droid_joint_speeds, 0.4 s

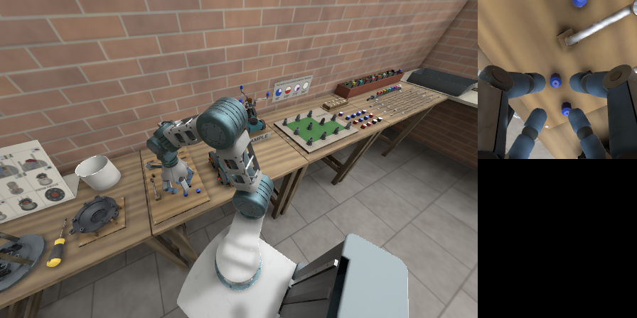R joints 72 -84 13 114 0 53 112, 447 -86 940, 0 0 -100, -18 -98 0, 45, tips 0 -32 157, 32 0 157, 0 33 157, -32 0 157. Torso joints 587. Base. Head -54 46. Camera -13 98 1560, 40 -56 -72, -81 -59 0

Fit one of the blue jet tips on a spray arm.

[0.01, -0.02, 0.08, 0.08, 0.00, -0.17, 0.01, 0.77, 0.000, 0.012, 0.002, -0.010, 0.000, 0.000, 0.000, -0.012, 0.000, 0.013, 0.000, 0.000, 0.000, 0.000, 0.000, 0.000, 0.00, 0.00]
